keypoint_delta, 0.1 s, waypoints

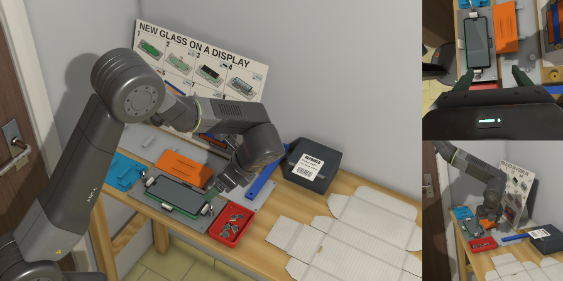R 40 977 854, -42 87 26, 52 0 86, 87. Camera 1051, 2 69 72, 100 -2 0

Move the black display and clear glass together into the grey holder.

R476493504514510485518511493
